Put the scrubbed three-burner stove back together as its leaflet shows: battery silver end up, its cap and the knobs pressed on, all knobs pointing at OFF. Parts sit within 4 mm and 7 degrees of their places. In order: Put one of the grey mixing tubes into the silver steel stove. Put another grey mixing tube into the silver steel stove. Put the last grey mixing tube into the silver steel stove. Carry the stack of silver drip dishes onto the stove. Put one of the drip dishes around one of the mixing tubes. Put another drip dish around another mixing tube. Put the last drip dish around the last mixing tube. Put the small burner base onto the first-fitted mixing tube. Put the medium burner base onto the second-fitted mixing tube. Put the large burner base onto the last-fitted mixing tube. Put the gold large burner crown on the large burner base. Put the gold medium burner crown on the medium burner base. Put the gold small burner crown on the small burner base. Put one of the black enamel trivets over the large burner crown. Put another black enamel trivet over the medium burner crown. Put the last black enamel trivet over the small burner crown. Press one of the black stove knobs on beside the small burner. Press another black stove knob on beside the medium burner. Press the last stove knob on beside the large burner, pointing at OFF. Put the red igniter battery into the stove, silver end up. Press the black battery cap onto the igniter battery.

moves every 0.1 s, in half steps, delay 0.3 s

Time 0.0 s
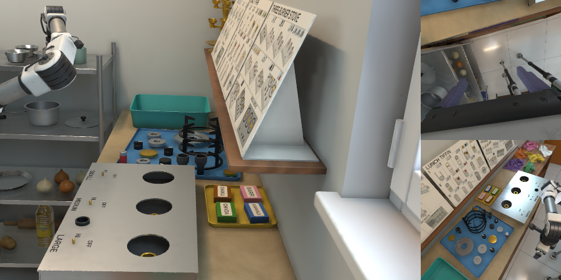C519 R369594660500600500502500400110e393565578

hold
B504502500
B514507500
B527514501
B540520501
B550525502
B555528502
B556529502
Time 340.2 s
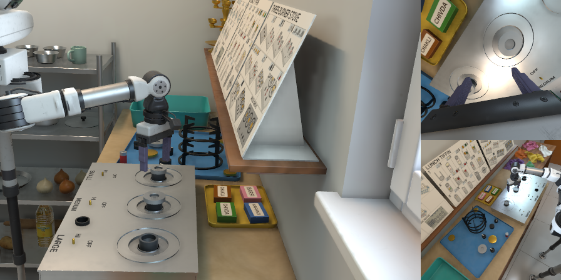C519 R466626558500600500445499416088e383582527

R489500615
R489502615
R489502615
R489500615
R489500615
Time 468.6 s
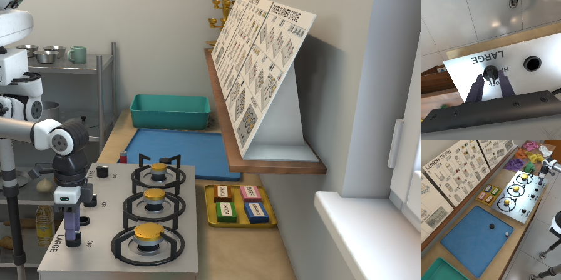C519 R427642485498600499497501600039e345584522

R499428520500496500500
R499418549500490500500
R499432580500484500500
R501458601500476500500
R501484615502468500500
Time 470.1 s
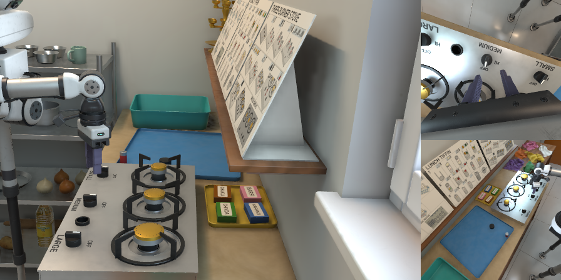C519 R427624541499600498442501582042e339572526

R503502618500460498500
R503502618502462500500e577502498
R501500617502462500500e593516498
R500500619502462500500e601510506
R500500619502460500500
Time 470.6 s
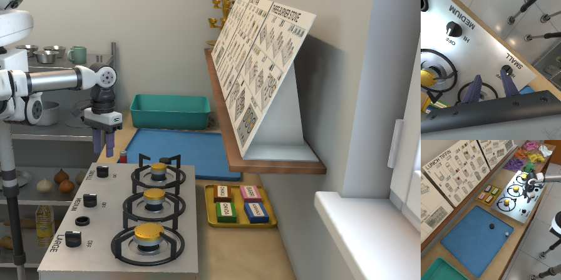C519 R428625571500600498418501557042e351570525

R502500620502460500500
R503500618502460500500e619500537
R503502618502462500500e627514545
R503502618502462499500e624508558
R501506617502462499500e612492572
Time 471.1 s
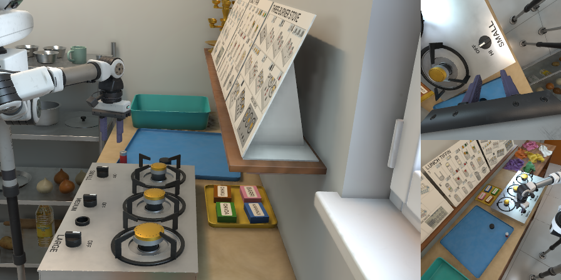C519 R428625602500600499403500525042e376570529

R499514617502464500500e609494579
R502538605502470500500e609534576
R502566585500476500500e597554566
R501582556500484500500
R501576529
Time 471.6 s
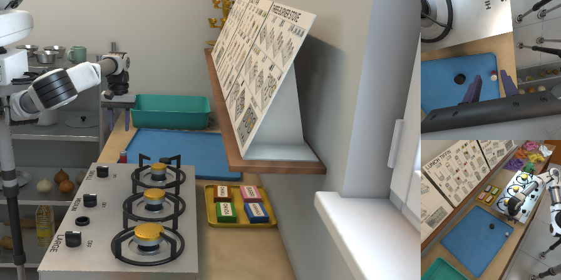C519 R428626632500600499400500492042e406570544

R502554511502498499500
R501526502
hold
hold
hold
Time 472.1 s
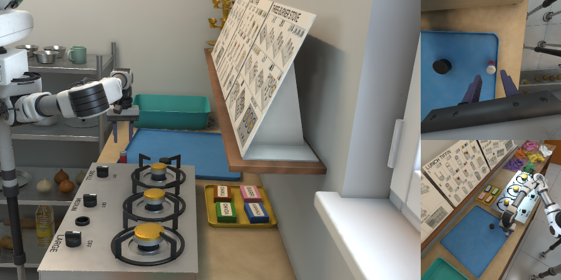C519 R428643645500600499402500480042e422580555

hold
R498522500
R496542501
R498548501
R500536500
R500520500
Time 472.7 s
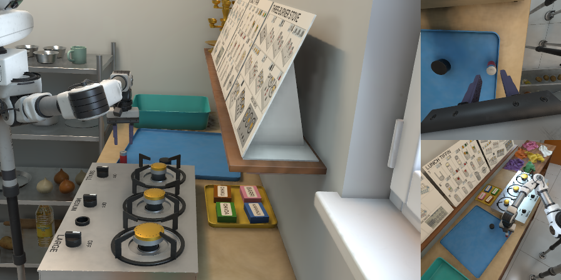C519 R428645645500600500402500480042e422581555

hold
hold
R500500500
R500500500500500500460
R500500500500500500460
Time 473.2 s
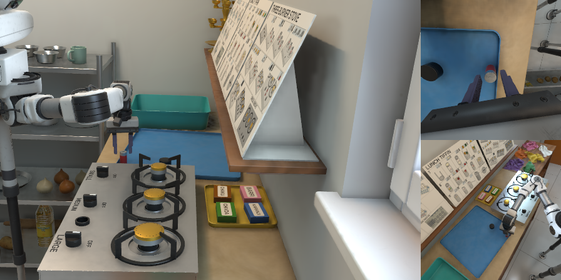C519 R428653645500600500402500479042e423584555

R500500500500500500460
hold
R500500500500500500465
hold
R500496498
R501474488
R501448471
R499426451
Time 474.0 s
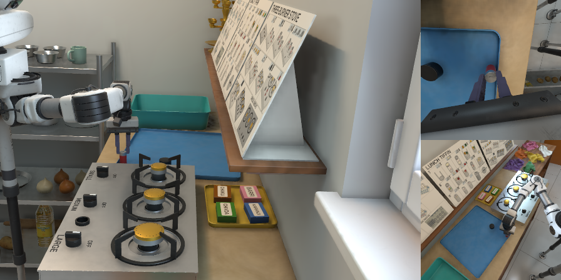C519 R428653645500600500402500479024e423584555

R501416436
R501414426
R501420420
R499430411
R499442403498498501500
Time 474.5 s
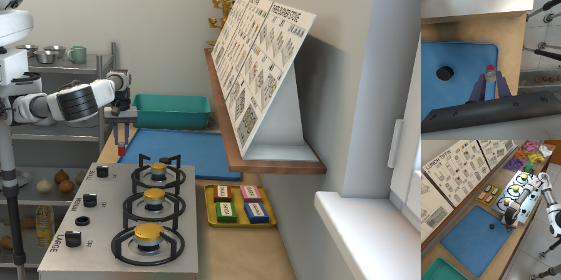C519 R428639636501600500402501479023e414579547

R500460397498496501500
R499478391500492502500e395508448
R498494388500484500500e379494455
R496502386498478500500e378498461
R496504386498474500500e389504474
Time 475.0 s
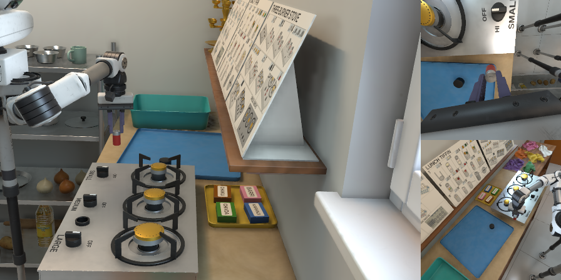C519 R428623614500600500402500478023e393580532

R498506387500472502500e394502481
R498504387500472500500e397492492
R496504386498472500500e411500495
R496504386498472500500e419492503
R498506387500472500500e434504503
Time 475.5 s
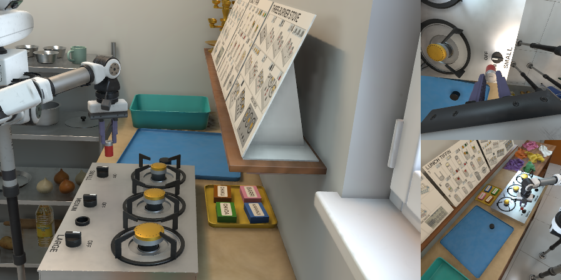C519 R427622585500600500408500460023e364580523

R498504387500472500500e441502504
R498504388500472500500e451496507
R498504387498472500500e462506503
R498504387498472500500e474522498
R498504388498472500500e479508501
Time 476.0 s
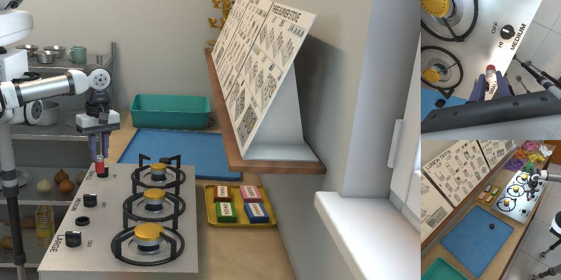C519 R427624556500600501420501439023e344581523

R496506388500472500500e484488506
R497510390500476500500e491492504
R498518395498480500500e501514496
R501530418498488500500
R500536449498494500500
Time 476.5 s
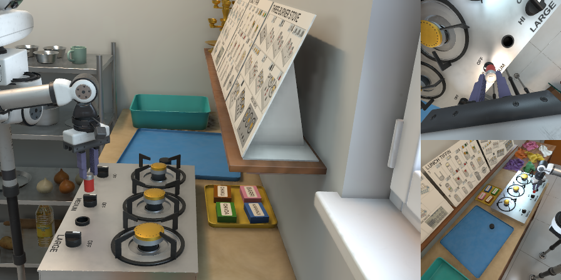C519 R426625527500600501437501422023e336581523

R501526478
hold
R500502500
hold
R500500500
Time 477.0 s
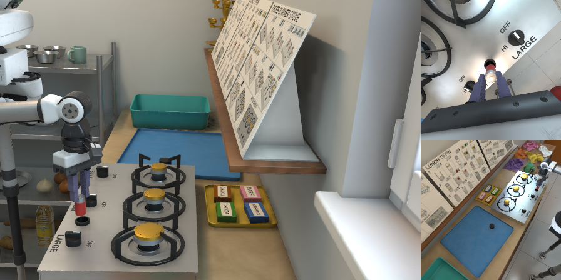C519 R425632509500600500445500416023e336586522

hold
R502504500
R506512501
R508526500500500498500
R504538499
R500542500
R500538500
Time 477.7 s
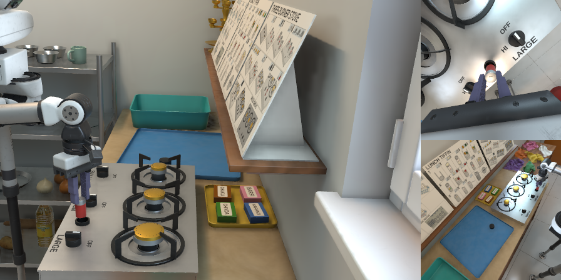C519 R425633509500600500445500416023e337586522

R500528500
R500520500
R500516500
R500514500
R500512500
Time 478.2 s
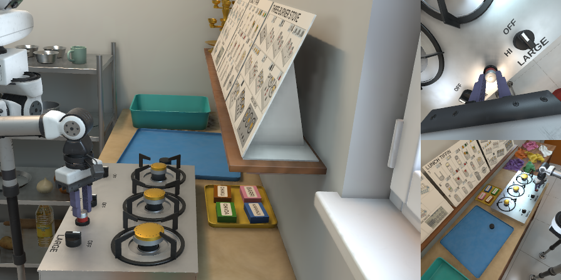C519 R426642509501600500445501416023e336591522

hold
hold
R500502500502500500538
hold
hold
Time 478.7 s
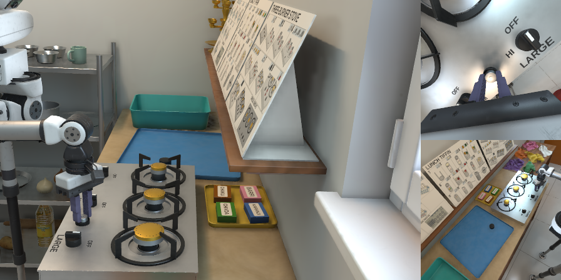C519 R426645509501600500445501416023e336593521

hold
hold
hold
R500484502
R501454504
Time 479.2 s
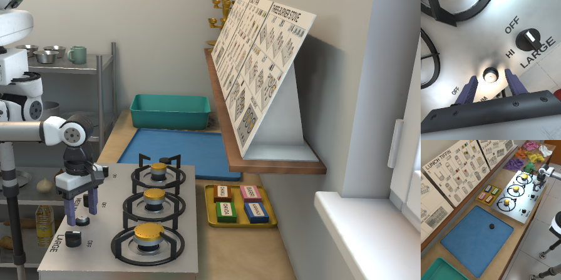C519 R426646509501600501445501416061e336593521

R505430522
R515424551
R522440579
R530464598
R532486606
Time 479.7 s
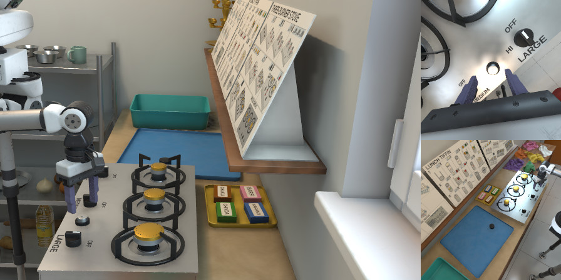C519 R427636512501600501445501416061e337589522

R533496611
R531500610
R533500613500498500500
R533500611
R533500611e568476508
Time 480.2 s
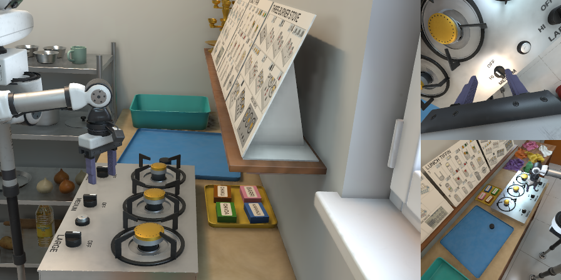C519 R434629537501600500445501416061e344582522

R533502611
R533502611
R533500611502500500500
R533500611
R533500611
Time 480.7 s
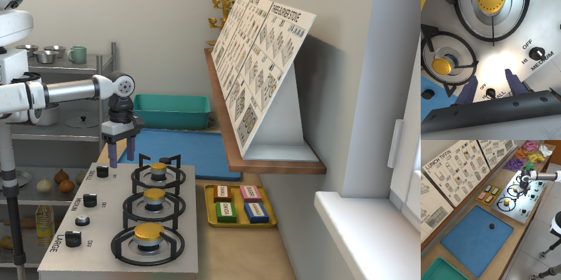C519 R443629565501600500446500416061e360577523

R533500613
R531500610e600508536
R531500610e603516543
R533502611
R533500611
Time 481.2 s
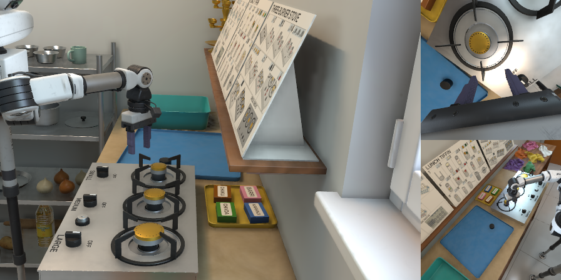C519 R451629594500600500446500416061e383572530

R533500611
R533502611
R532512608
R531530602
R527556587502500500500
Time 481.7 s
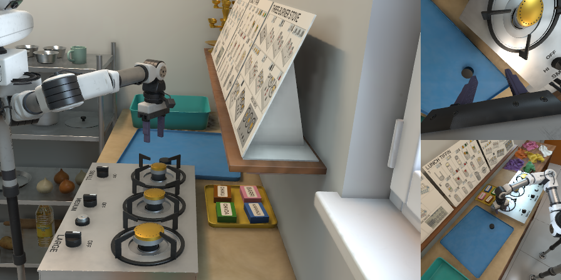C519 R460629622500600500446500416061e408572544

R520582562
R512590538
R506580518
R502554507
R500526502
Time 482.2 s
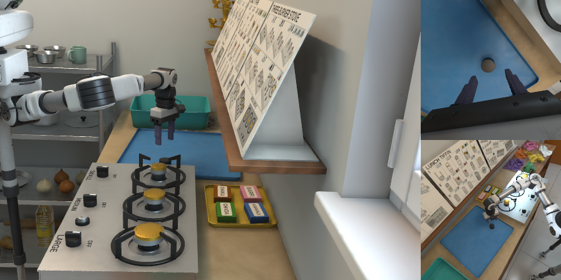C519 R466642643499600500446500416061e425576562

hold
hold
hold
R502524499
R502548499498500500500
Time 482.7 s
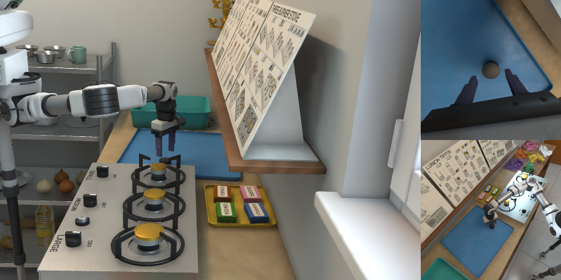C519 R466652645500600500446500416061e428582564

R500554498
R500542498
R500524498
hold
R500500500
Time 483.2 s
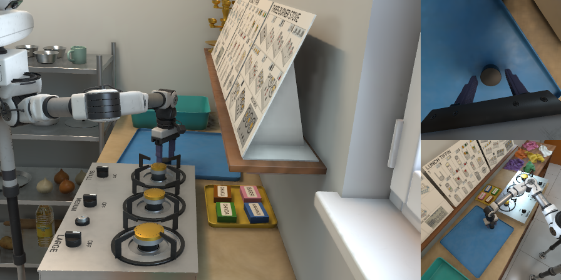C519 R467660645500600499446500416061e429585564

hold
R500500500500502500460
R500500500500502500460
R500500500500500500460
hold
R500500500500500500460
R500500500500500500490
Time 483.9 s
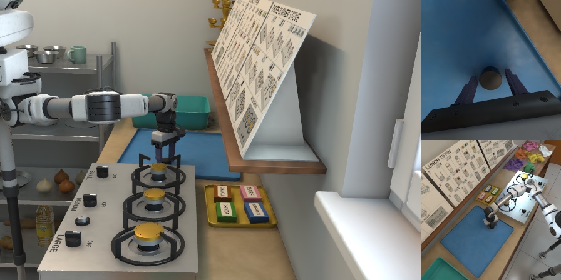C519 R467662645500600500445500416061e430587564

R499494498500500500490
R494468492500500500490
R486440482
R471418466
R457414447
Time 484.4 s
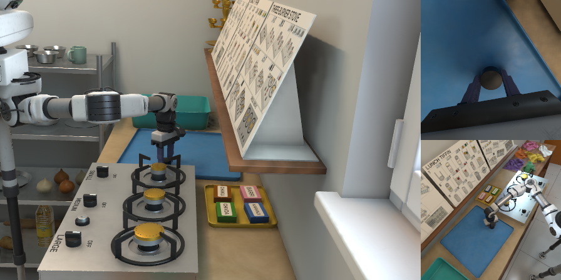C519 R467662645500600500445500416044e430586564

R447426428
R442442416
R438462407
R435476402
R436484398
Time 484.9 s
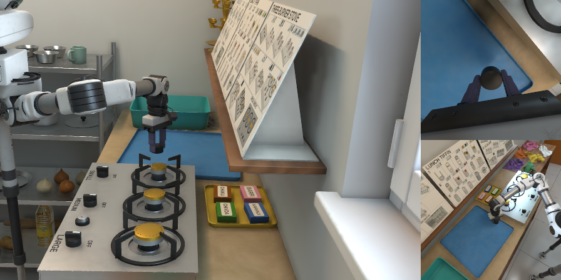C519 R459643634501600500445500416044e419577553

R438484399
R440486397
R441486395e377508448
R446488392
R450488389
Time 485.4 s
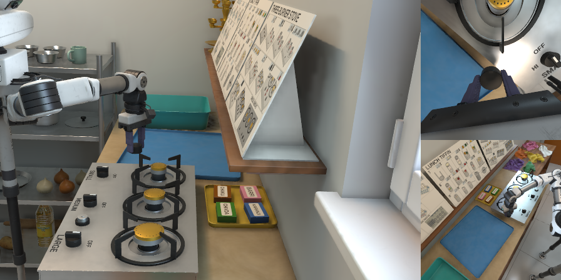C519 R443636610501600500445501416044e394575534

R459490387
R466492385498500501500
R475494383
R481494382e415524496
R490496380e430516502
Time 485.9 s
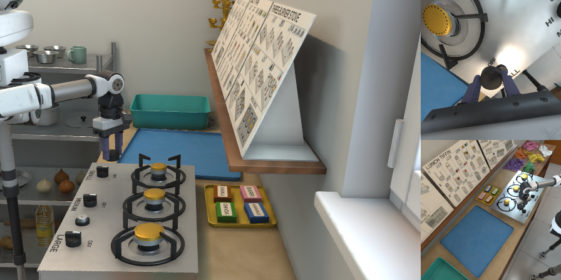C519 R430633583500600501445501416044e362580523

R493498381
R498500380
R500500381500500500500
R504500380
R506502380
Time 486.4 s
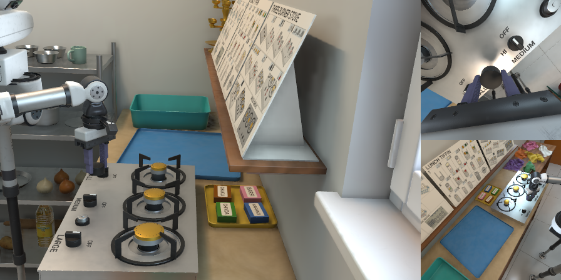C519 R425632553500600500445500416044e341586522

R508508381
R507516386
R507528411
R506534442
R505526472
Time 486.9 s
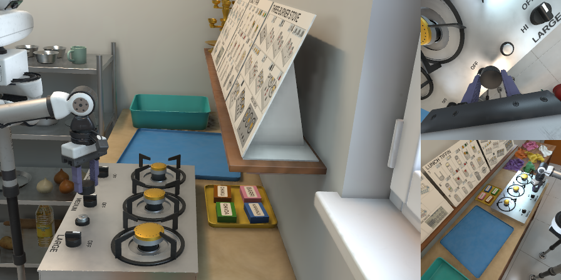C519 R425632522500600501446501416044e337590522

hold
R502502499
hold
R502504500
R501518502
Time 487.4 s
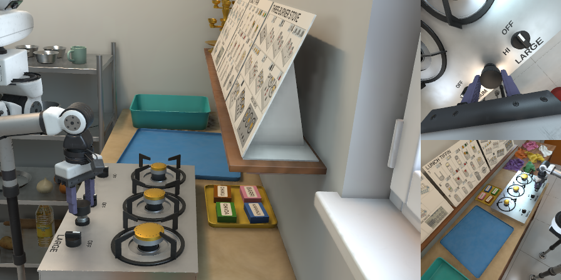C519 R426638509500600500446500416044e338594521

R504532501
R502534500
R502524500
R500518500
R500522500
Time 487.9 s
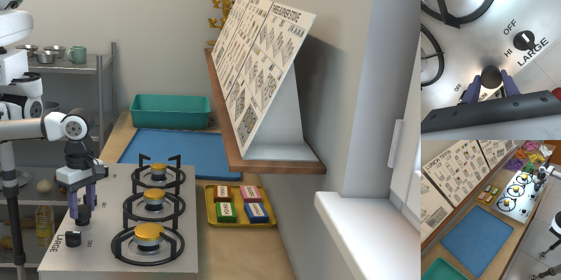C519 R427643509500600500445500416044e338595521

R500524500500500500500
hold
hold
hold
R500510502
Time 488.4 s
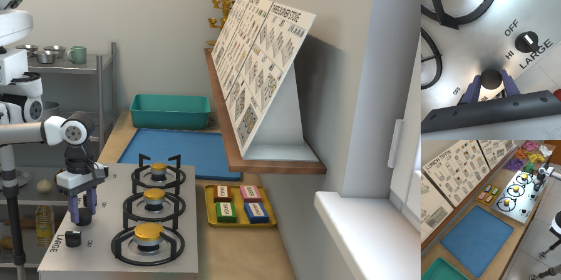C519 R427645508501600500445501416044e338597521

R504498499
hold
R503500503
R501500504
hold
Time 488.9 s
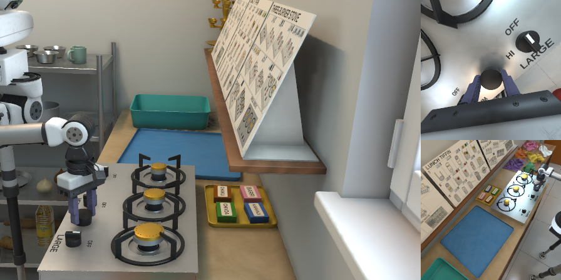C519 R427645508500600500445500416044e338597521

R497500503
hold
R496500501
R494500499
R497500497
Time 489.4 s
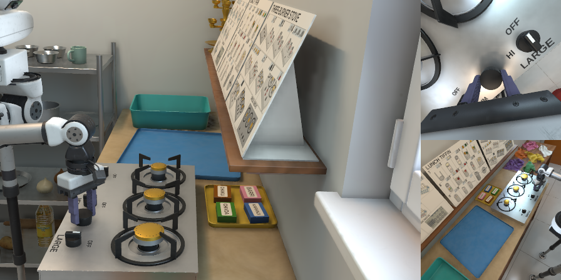C519 R427645509500600499446500416044e338597521

R497500495
R499500496
R503500497
hold
R504500499
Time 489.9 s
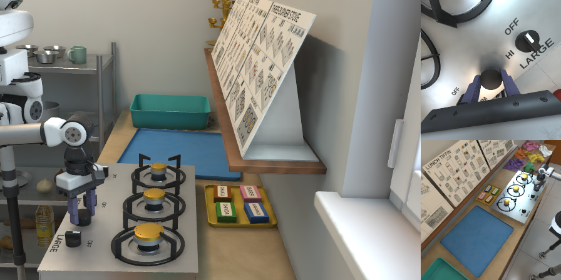C519 R426645508501600500446501416044e337597521

R502500500
R500502502
R498504501
R498506501
R500508500
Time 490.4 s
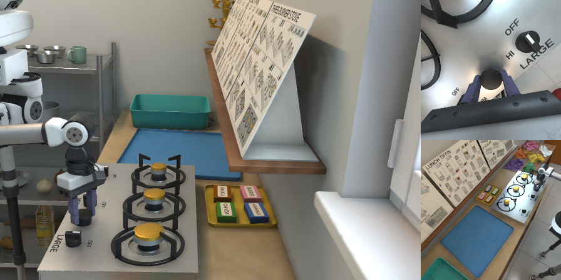C519 R427645508500600500446500416044e338597521

R500510500
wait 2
R500510500
R500514500
R500518500
R500524500
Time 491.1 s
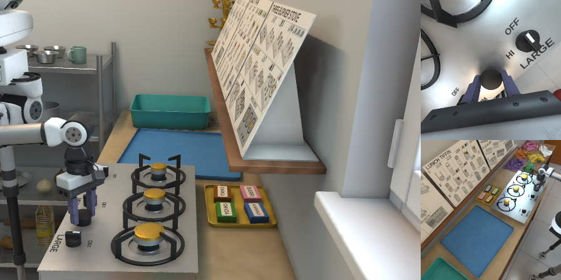C519 R427646509501600499445500416044e337597521

R502528499
R502530499
R502532499
hold
hold
